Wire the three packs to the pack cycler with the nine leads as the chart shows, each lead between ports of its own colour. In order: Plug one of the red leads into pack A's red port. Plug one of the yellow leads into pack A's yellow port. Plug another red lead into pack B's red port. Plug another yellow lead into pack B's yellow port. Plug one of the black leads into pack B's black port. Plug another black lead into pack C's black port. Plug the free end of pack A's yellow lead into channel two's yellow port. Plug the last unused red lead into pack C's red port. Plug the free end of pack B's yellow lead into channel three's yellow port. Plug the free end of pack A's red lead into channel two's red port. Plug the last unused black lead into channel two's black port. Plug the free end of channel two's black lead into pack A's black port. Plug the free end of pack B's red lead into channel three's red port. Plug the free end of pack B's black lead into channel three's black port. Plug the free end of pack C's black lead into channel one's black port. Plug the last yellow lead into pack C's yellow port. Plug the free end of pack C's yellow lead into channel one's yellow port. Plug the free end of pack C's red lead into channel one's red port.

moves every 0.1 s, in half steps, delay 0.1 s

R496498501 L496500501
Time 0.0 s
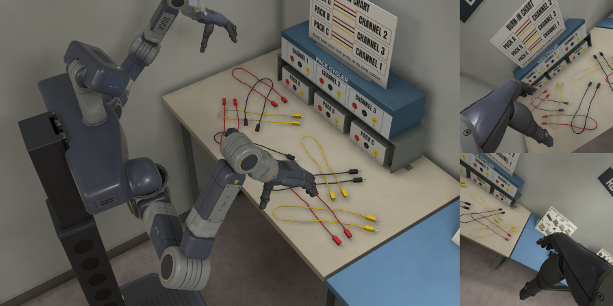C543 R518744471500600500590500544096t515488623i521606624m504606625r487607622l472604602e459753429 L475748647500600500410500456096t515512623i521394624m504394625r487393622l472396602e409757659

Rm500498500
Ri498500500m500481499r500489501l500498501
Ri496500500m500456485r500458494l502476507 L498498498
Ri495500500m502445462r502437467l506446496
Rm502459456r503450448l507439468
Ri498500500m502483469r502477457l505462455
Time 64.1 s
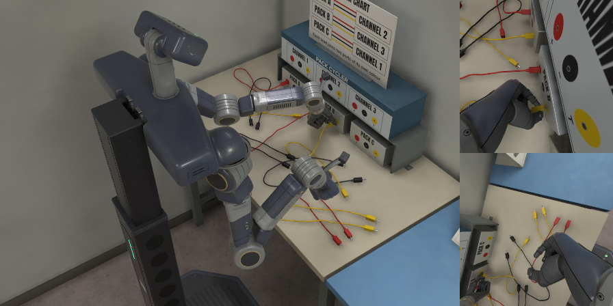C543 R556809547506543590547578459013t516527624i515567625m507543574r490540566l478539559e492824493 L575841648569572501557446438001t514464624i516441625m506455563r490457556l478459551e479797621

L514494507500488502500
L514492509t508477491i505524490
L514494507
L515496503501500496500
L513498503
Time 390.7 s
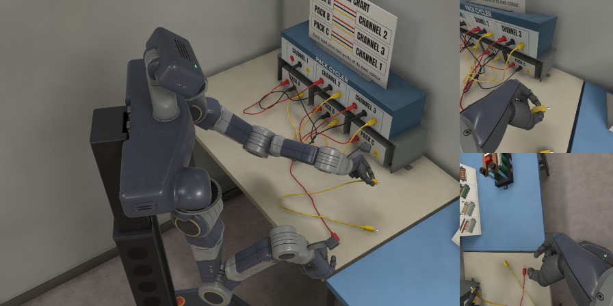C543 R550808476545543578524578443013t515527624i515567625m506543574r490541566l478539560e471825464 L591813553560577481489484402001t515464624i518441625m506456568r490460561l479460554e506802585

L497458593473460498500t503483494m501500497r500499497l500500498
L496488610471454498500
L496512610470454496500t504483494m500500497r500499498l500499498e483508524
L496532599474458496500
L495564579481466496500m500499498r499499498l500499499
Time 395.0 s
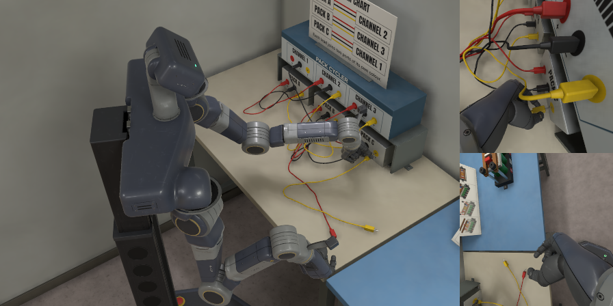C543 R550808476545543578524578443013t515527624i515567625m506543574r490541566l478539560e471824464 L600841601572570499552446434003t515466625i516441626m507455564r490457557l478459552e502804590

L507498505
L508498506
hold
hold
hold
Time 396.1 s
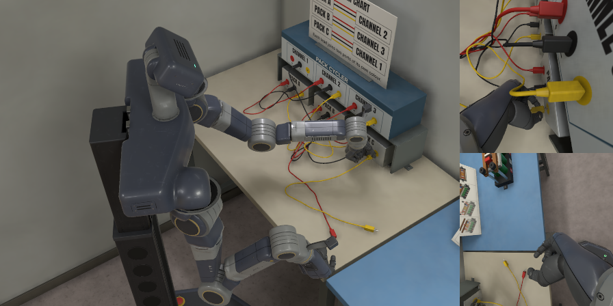C543 R549808476545543578524578443013t515527624i515567625m506543574r490541566l478539560e471824464 L603841602569572506560447441001t513464624i516441626m507455565r490457557l478459553e507800588

L513494503501480504500
L513494505500482502500l500499499
L512494508500488500500
L512494509
L514494507
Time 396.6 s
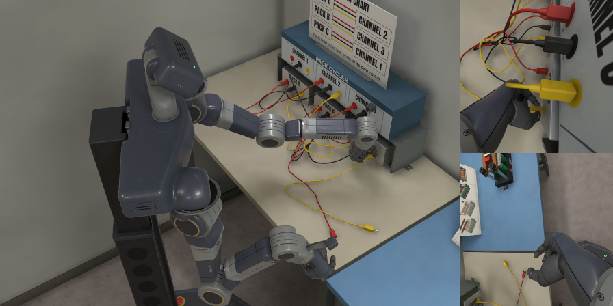C543 R549808476545543578524578443013t515527624i515567625m506543574r490541566l478539560e471824464 L604841603565574516571449451000t509462623i516440626m507455564r490457556l478458551e514792584

L513496503
L513500503
L512502506
L512500508
L511500512
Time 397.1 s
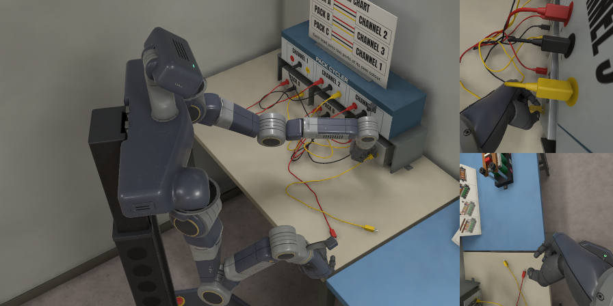C543 R549808476545543578524578443013t515527624i515567625m506543574r490541566l478539560e471824464 L605841603565574516571449451000t508460622i516440626m507455564r490457556l478458551e515790584

L513496511
L512494509
L511496504
L513498501
L513500503
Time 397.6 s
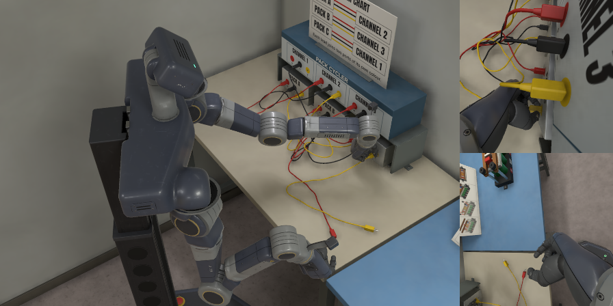C543 R550808476545543578524578443013t515527624i515567625m506543574r490541566l478539560e471824464 L606841604565574516571449451000t507460622i516440626m507455564r490457556l478458551e516790584

L511502504501504496500
L504502501501510496500
L498500498501516494500t512480492m500500499r500499499
L491502496501518494500
L486500493501516496500
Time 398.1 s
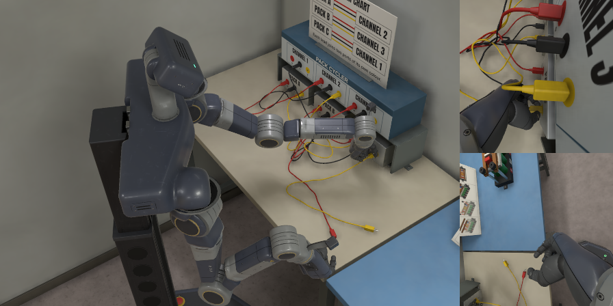C543 R550808476545543578524578443013t515527624i515567625m506543574r490541566l478539560e471824464 L605841604568572512566447446000t509461622i516440626m507455563r490457556l478458551e513793585

L488500492500510498500t508478491
hold
hold
hold
L496496499500500500500
hold
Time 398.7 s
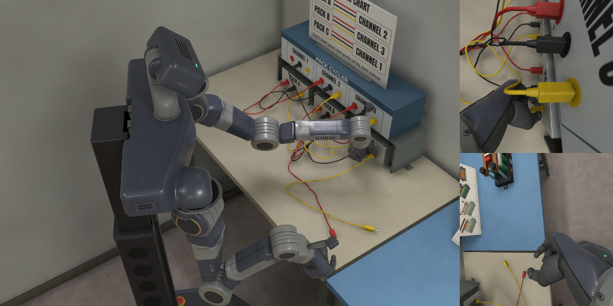C543 R550808476545543578524578443013t515527624i515567625m506543574r490541566l478539560e471824464 L604841603570571508561446442000t512463623i516441626m507455563r490457556l478458551e509797587

L495498497
hold
L498498498
hold
hold
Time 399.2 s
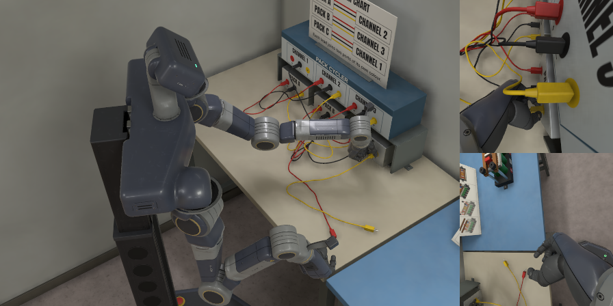C543 R550808476545543578524578443013t515527624i515567625m506543574r490541566l478539560e471824464 L605841603570571508562446442000t511462623i516441626m507455563r490457556l478458551e510797587

L496498499
L498498498
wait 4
L495498497t504487496i502515495
L492498494t500499500i500501500
L490498492t500501500i500499500
Lt500502500i500498500
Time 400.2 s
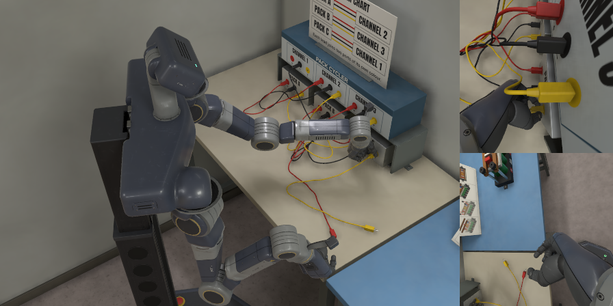C543 R550808476545543578524578443013t515527624i515567625m506543574r490541566l478539560e471824464 L604841603570571508562446442002t511464624i516439626m507455563r490457556l478458551e509797587

L495498497t500503499i500497499
Lt500507500i499494499m500500502r500501502l500501501
Lt502507501m500501506r500502504l500501503
Lt503506501i499497500m500502507r500504505l501503504
Lm499501507r500501506l501501504
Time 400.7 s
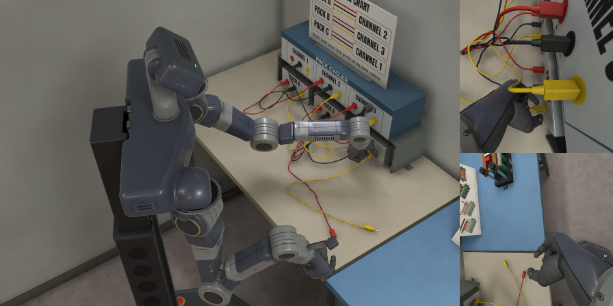C543 R550808476545543578524578443013t515527624i515567625m506543574r490541566l478539560e471824464 L604841602570571508561446442012t512471624i516432625m507456567r490458559l478459553e509798587

Lt502502500i500501500m499500505r500500504
Lr500499503l500500502
Lm500500502r500500502l500500502
L494494499m500500502r500500502
L487488499l500500502
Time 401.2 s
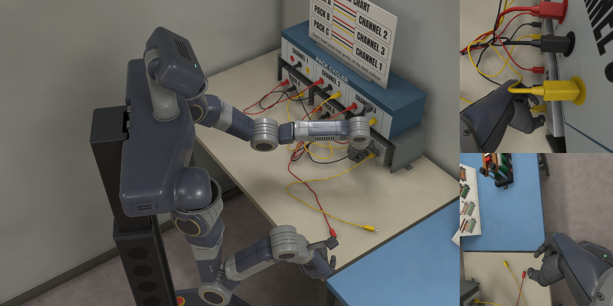C543 R550808476545543578524578443013t515527624i515567625m506543574r490541566l478539560e471824464 L604841602570571508562446442014t515473624i515432626m506457573r490459564l478460557e509798587

L479480497r500500501
L469472491502504502500
L465470471507516503500l501500501
L465480438516538507500
L469490409525554509500
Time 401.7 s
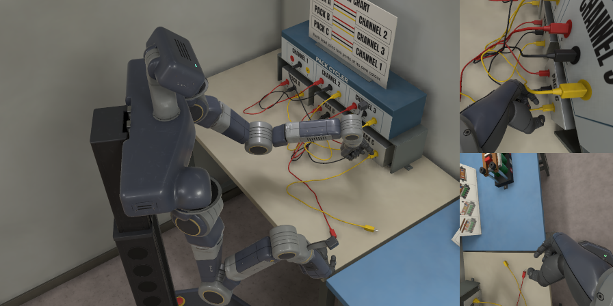C543 R550808476545543578524578443013t515527624i515567625m506543574r490541566l478539560e471824464 L596834595568573502553452431014t515473624i516432625m506457574r490459566l479460559e502804587

L471496390528562506500l500501501
L473498381528562504500e475522491
L472498379526558504500
L471498382525556502500
L471500382525556501500
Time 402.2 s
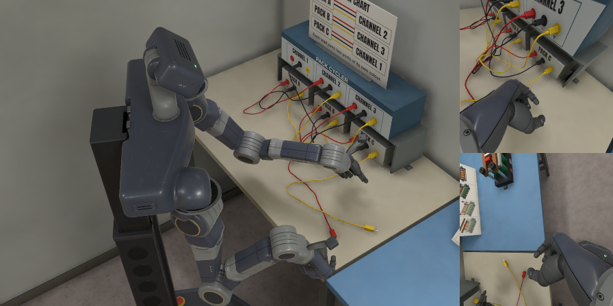C543 R550808476545543578524578443013t515527624i515567625m506543574r490541566l478539560e471824464 L588834566562577486511473404014t515473624i516433625m506457574r490459566l478461560e497810585

L473502381526556498500e495506487
L473506381526558496500e498502490
L476512397521554495500e496504491
L481524424516540496500e492506494
L486528456510524498500e493506495
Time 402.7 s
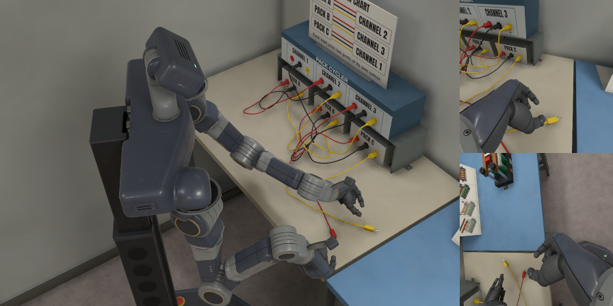C543 R550808476545543578524578443013t515527624i515567625m506543574r490541566l478539560e471824464 L581837533553581474458498409014t515473624i516433625m506457574r490459566l478461560e494812581

L494522483e496504499
L498512498
hold
hold
hold
hold
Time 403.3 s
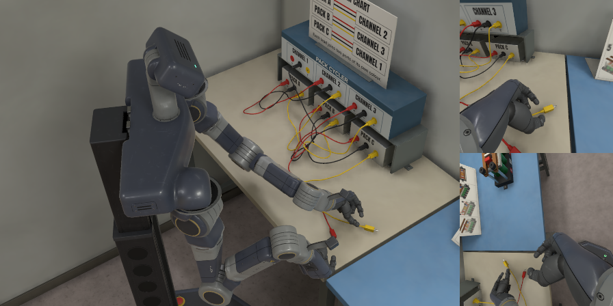C543 R550808476545543578524578443013t515527624i515567625m506543574r490541566l478539560e471824464 L580841530552581473455499411014t515473624i516433625m506457574r490459566l478461560e493813580

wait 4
L508506500500498498500
L520512499502494498500
L528518498502492500500
L532522495500492500500
L523524495
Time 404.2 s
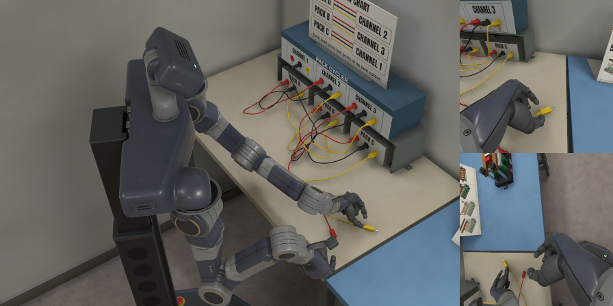C543 R550808476545543578524578443013t515527624i515567625m506543574r490541566l478539560e471825464 L585844530554581476459500409014t515473624i516433625m506457574r490459566l478461560e498810577

L512524497
L506520499
L504514499
L502508500
hold
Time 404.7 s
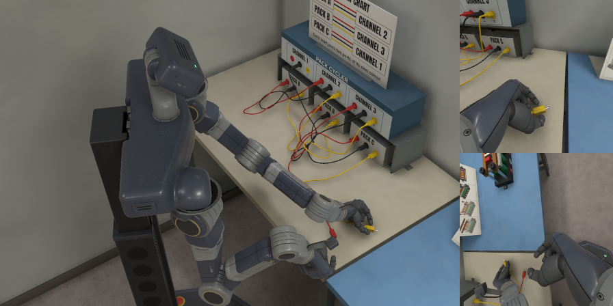C543 R550808476545543578524578443013t515527624i515567625m506543574r490541566l478539560e471825464 L589850529554581476460500409014t515473624i516433625m506457574r490459566l478461560e499810575

hold
L498500502t500498501i500504500
Lt500497501i500505500
Lt500496500i500505500
Lt499494500i500506500
Lt499494500i500505500
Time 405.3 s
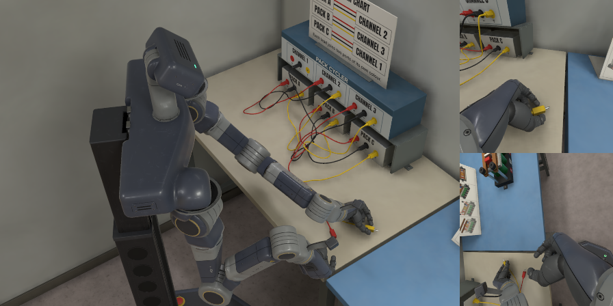C543 R550808476545543578524578443013t515527624i515567625m506543574r490541566l478539560e471825464 L589850529554581476460500409009t516471625i516437626m506457574r490459566l478461560e499810575

Lt499495500i501506500
L498490502t499494500i501506500
L497476503t499490497i501509497m500500499l501500499
L495454505500500498500t501483494i502517493m500500497r500500497l501500497
L491436512500502498500t501487495i502512495e503496520
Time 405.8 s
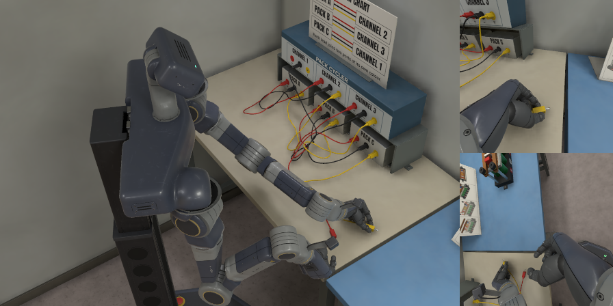C543 R550808476545543578524578443013t515527624i515567625m506543574r490541566l478539560e471825464 L589846529554581476460500409002t515466625i516442626m506457574r490459566l479461560e499810576

L484414528492506494500m500500497r500500497l501500497e489502540
L477398542485510489500t502487495i502512495m500500497r500500497l501499497e471514552
L474394549480516486500m500500497e457520553
L473394553476520487500t502484495i502515494m500500497r500500497l500500498e451520548
L471398560476518487500t502482494i503517493m500500497r500500497l500500498e451516544
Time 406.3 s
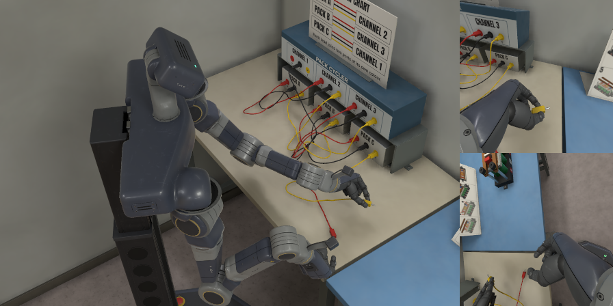C543 R550808476545543578524578443013t515527624i515567625m506543574r490541566l478539560e471825464 L584823537557574464452494412002t516466624i516442625m506456569r490459561l479460555e493812586

L467406571477516491500t502479493i503519492m500500497l500500498
L462416585481510498500t503477491i504522490m500500497r500499498l500499498
L458424596486504503500t503475490i505524489m500500497
L455428599491500504500r499499498l500499499e491488541
L453430601491494506500m500499498r499499499l500499499e500480545
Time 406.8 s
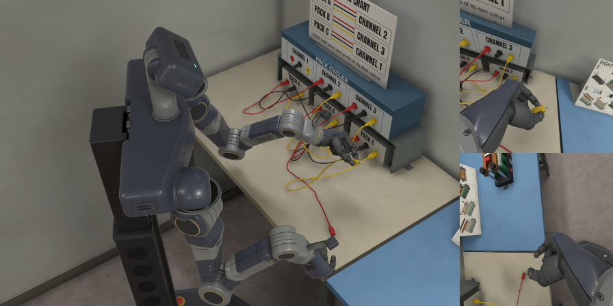C543 R550808476545543578524578443013t515527624i515567625m506543574r490541566l478539560e471824464 L575798558556562445442481421001t516465624i516442625m506456565r490459558l479460552e482815596

L454430603489490507500e508474545
L455430600489490507500e511470547
L453440601491488506500r500499499l500499499e506470546
L452452603491486506500e495474542
L451474608489484507500e479486534
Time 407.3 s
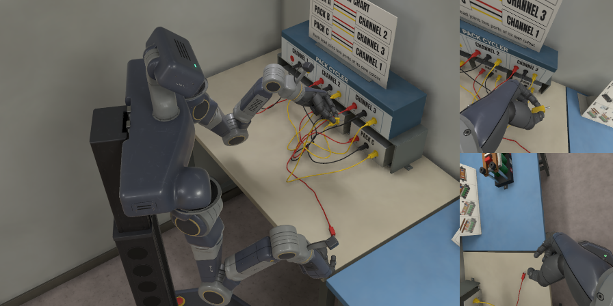C543 R550808476545543578524578443013t515527624i515567625m506543574r490541566l478539560e471824464 L563779586557560444450471418001t516465624i516442625m506455563r490458556l478459551e483808609

L449496610490482509500e468498524
L447506611488476509500t503479492i504521491r500499500e468500520
L449506608488472511500t502486495i502514495e472496521
L448506606488468511500t502489496i502511496e467490528
L448508604490466510500t502486495i502514495e448480543
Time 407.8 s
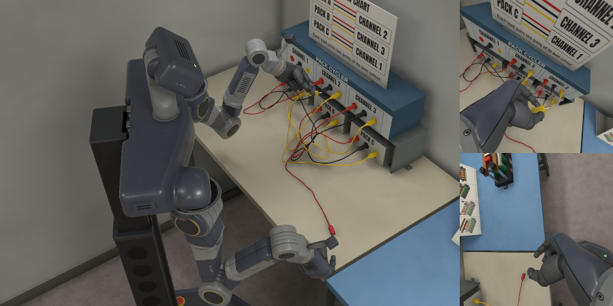C543 R550808476545543578524578443013t515527624i515567625m506543574r490541566l478539560e471824464 L549777617564558450470459414002t516465624i516442625m506455563r490457556l478458551e475807616

L450510604492466510500t502489497i502511496e433474548
L453514599492466510500e441478536
L462524587494466510500e462492515
L474534576496468509500t501488496e480502501
L479538568494466510500t501486495i502513495e489506496
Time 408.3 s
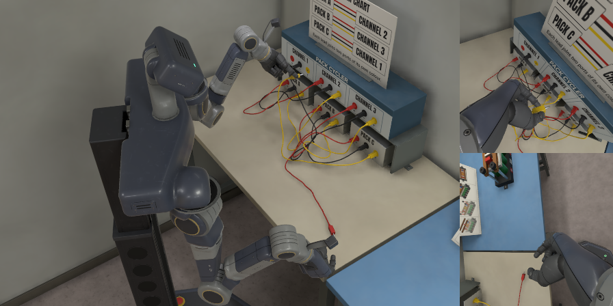C543 R549808476545543578524578443013t515527624i515567625m506543574r490541566l478539560e471824464 L537782646572561466502450414003t517466624i516442625m506455563r490457556l478458551e461802625

L479538568494464510500t501487496i502512496e493504497
L479538568494466508500t501485495i502515494e494502499
L479538568495468507500t501482494i503517493
L483540568495472507500t502480493i504520492
L494542563497478505500t502478491i504522490
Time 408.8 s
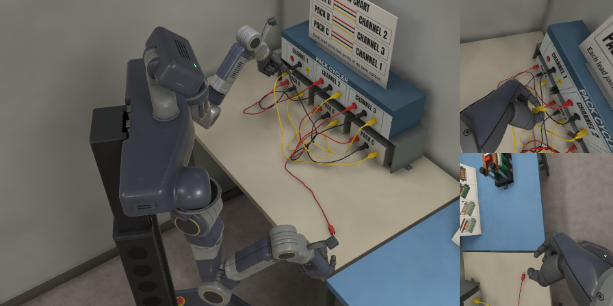C543 R550808476545543578524578443013t515527624i515567625m506543574r490541566l478539560e471824464 L532794668574566487535446423002t517466624i516442625m506455563r490457556l478458551e459803625

L516546552498484502500t502475490i503524489
L534548541498490502500i501525488
L542540533t503476490
L543528527
L537516520
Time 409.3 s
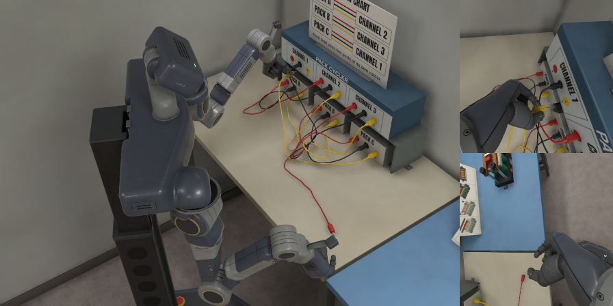C543 R550808476545543578524578443013t515527624i515567625m506543574r490541566l478539560e471824464 L538806681573568493544445429001t516465624i517442625m506455563r490457556l478458551e462802625

L528504516
L516498509t503479492i503521491
L509498502t502487496i501514495
Lt502490497i500511496
L500496498i500512496
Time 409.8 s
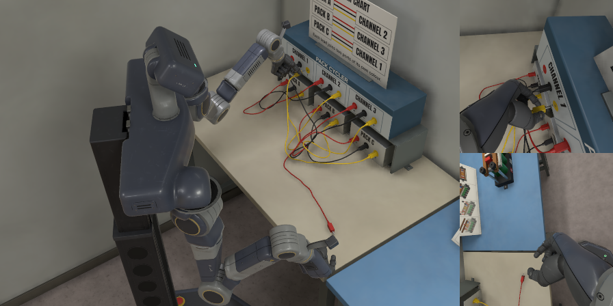C543 R550808476545543578524578443013t515527624i515567625m506543574r490541566l478539560e471824464 L545809685573568493544445429002t517465624i518442626m506455563r490457556l478458551e467799627

Li502511496
hold
hold
hold
hold
hold
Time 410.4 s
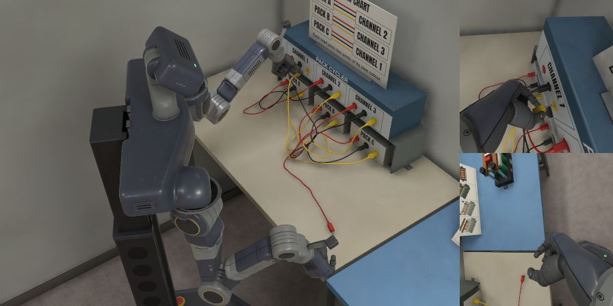C543 R550808476545543578524578443013t515527624i515567625m506543574r490541566l478539560e471824464 L545808685573568493544445429002t518466624i516442625m506455563r490457556l478458551e467799627

hold
L497498495
hold
hold
Lt499489497i502512496
hold
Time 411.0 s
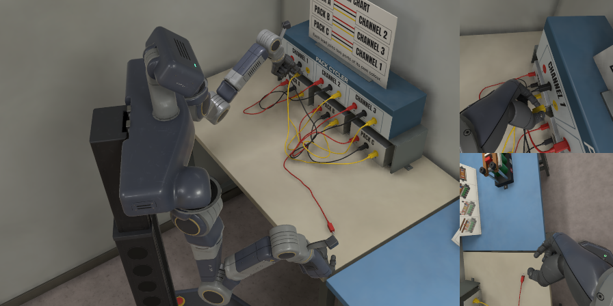C543 R550808476545543578524578443013t515527624i515567625m506543574r490541566l478539560e471824464 L545808685573568493544445429002t518466624i516442625m506455563r490457556l478458551e467800627

hold
hold
hold
hold
L504496501499506504500
L507496505495512507500
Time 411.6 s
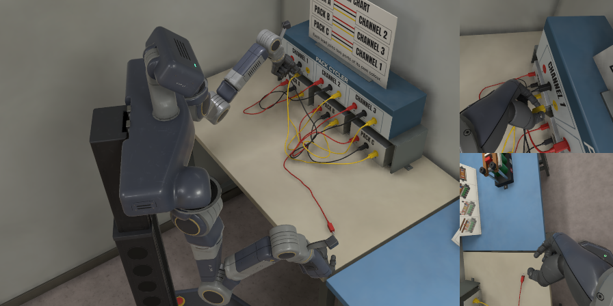C543 R550808476545543578524578443013t515527624i515567625m506543574r490541566l478539560e471824464 L545808685573568493544445428002t517466625i516442625m506455563r490457556l478458551e467799627

L508498506494514510500
L510496506494512510500
L509496504497508505500
L507496505
L507498505500500500500
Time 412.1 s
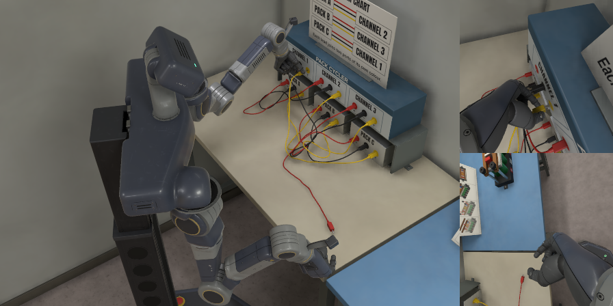C543 R550808476545543578524578443013t515527624i515567625m506543574r490541566l478539560e471824464 L548808687567572483540445427002t517466625i516442625m506455563r490457556l478458551e470793631

L507498503
L504496501
Lt501488496i502513495
Lt502485495i503516494
Lt501482494i503518493
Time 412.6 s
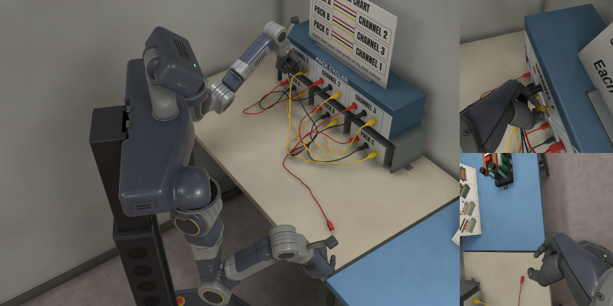C543 R549808476545543578524578443013t515527624i515567625m506543574r490541566l478539560e471824464 L549808688567572483540445427002t517466624i516442625m506455563r490457556l478458551e472792631

Lt502480493i504520492
Lt502478491i504522490
Lt502476490i504525488
Li501526487
Lt502477490
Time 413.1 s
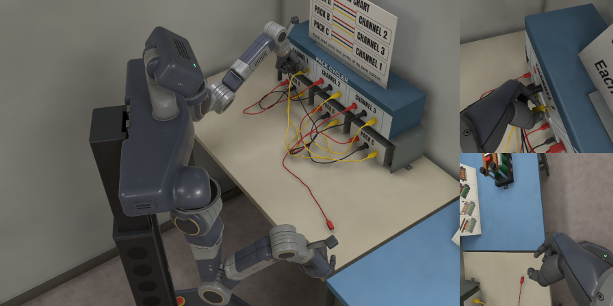C543 R550808476545543578524578443013t515527624i515567625m506543574r490541566l478539560e471824464 L549808688567572483540445427001t517465624i517442625m506455563r490457556l478458551e472792631

Lt503477490i504525489
L500498498500498500500
L505496497500488500500
L509496494500478500500
L511496495502474500500
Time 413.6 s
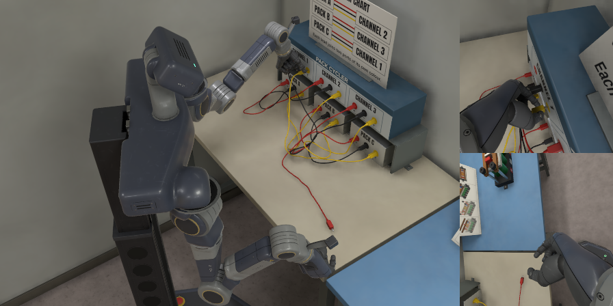C543 R549808476545543578524578443013t515527624i515567625m506543574r490541566l478539560e471824464 L550808688568573488547445431001t516464624i516442625m506455563r490457556l478458551e473792631

L514496499502476500500
L513496501502478502500
L513494503504480499500
L512494506502486500500t507478491
L512494506
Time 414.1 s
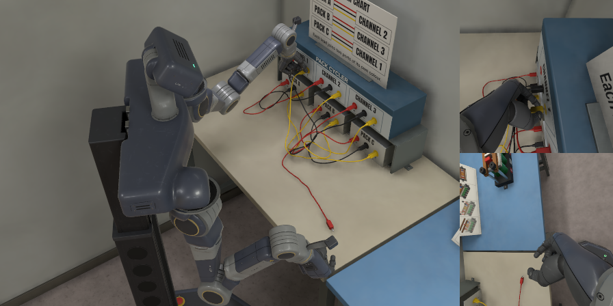C543 R549808476545543578524578443013t515527624i515567625m506543574r490541566l478539560e471824464 L551808688568573502560446440000t512463623i516441626m506455563r490457556l478458551e476792630

L513494503
L515496501t510479492i505526488
L515498503
L515500505
L514500507t511480492
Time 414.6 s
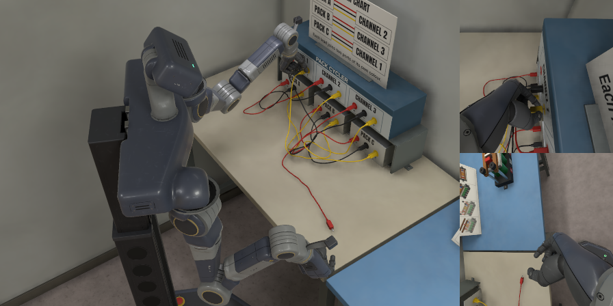C543 R549808476545543578524578443013t515527624i515567625m506543574r490541566l478539560e471824464 L552808688567574502561447441000t512463623i516440626m506455563r490457556l478458551e477791630

L512498508
L512496508
L511492504t512479492
L513492503
L515494501
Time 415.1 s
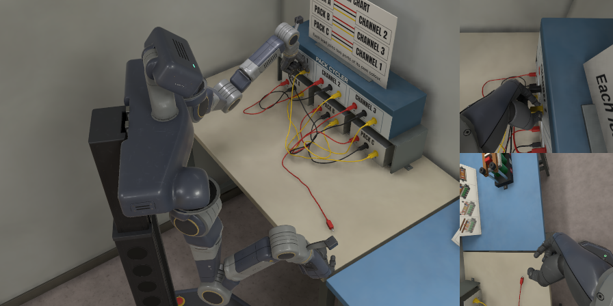C543 R549808476545543578524578443013t515527624i515567625m506543574r490541566l478539560e471824464 L552808689567574502561447441000t512463623i516440626m506455563r490457556l478458551e478790630

L515496503
L513498503503502497500
L506498501501510496500t505478491
L500498498501518496500e481504506
L493498495500520498500
L488496491500518498500
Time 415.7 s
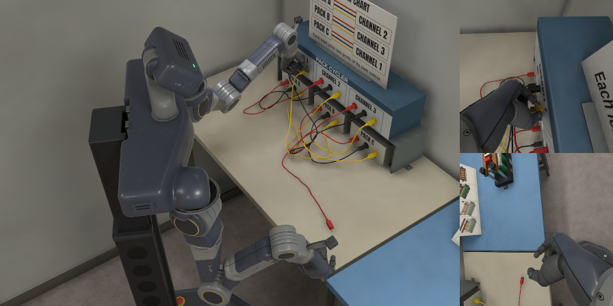C543 R550808476545543578524578443013t515527624i515567625m506543574r490541566l478539560e471824464 L552808689568573498556446437000t513463623i516440626m506455563r490457556l478458551e476791631

L490496490
hold
hold
Lt501477490
hold
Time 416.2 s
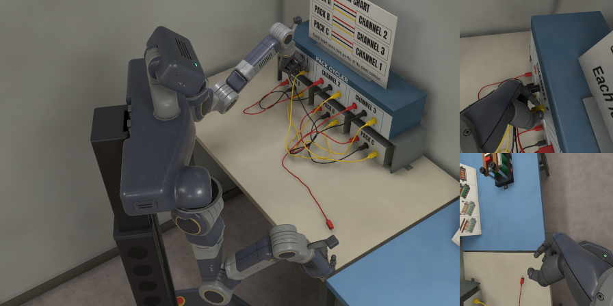C543 R550808476545544578524578443013t515527624i515567625m506543574r490541566l478539560e471825464 L552808688569572493550446433000t516463624i516440626m506455563r490457556l478458551e474792631

L497496497500500500500
Lt500477490
L495496495
hold
Lt500486495i503516494
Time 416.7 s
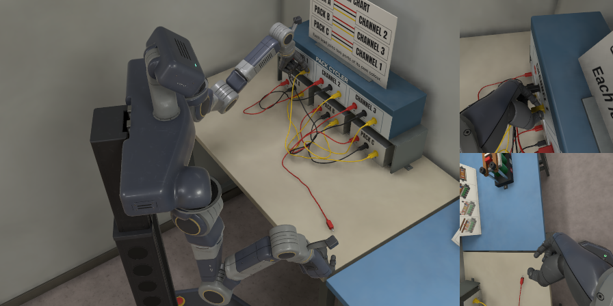C543 R550808476545543578524578443013t515527624i515567625m506543574r490541566l478539560e471825464 L552808689569572493551446433000t515463623i516440626m506455563r490457556l478458551e474791631

L490496492t500498499i500503499
Lt500501500i500499500
L490496494498500500500t499503500i499498500
Lt500504500i500497500
L495498497t500506500i500495499m500500502r500501501l500501501
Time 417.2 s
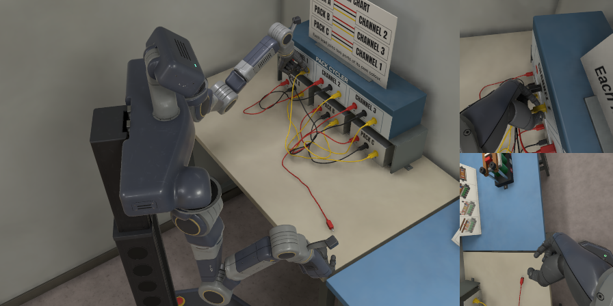C543 R549808476545543578524578443013t515527624i515567625m506543574r490541566l478539560e471825464 L551808688569572492550445433004t515465624i516437626m506455563r490457556l478458551e474792631

Lt500506500i499495499r500500503
Li499497500m500501507r500501505l501502505
Lt499503501i499499500m500501504r500503505l501501504
Lt500502501m500502505r500502506l501501506
Li500501500m500501504r500500503
